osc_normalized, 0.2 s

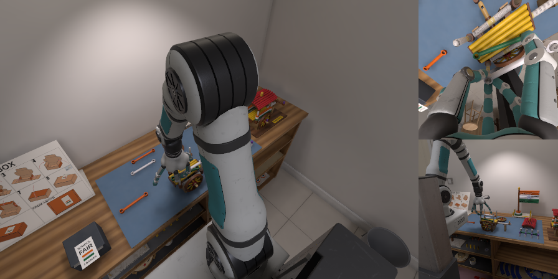R 430 -60 172, 0 0 -100, -100 -5 0, 14, tips 0 -15 147, 89 -29 145, 9 13 147, -9 12 146, -92 -30 144. Base. Camera 2 136 887, 51 -43 -74, -65 -76 0

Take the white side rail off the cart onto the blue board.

[0.000, -0.001, 0.148, 0.000, 0.000, 0.000, 1.00, 0.000, 0.000, 0.000, 0.000, 0.000, 0.000, 0.000, 0.000, 0.000, 0.000, 0.000, 0.000, 0.017, 0.005, 0.009, 0.000, 0.000, 0.000]
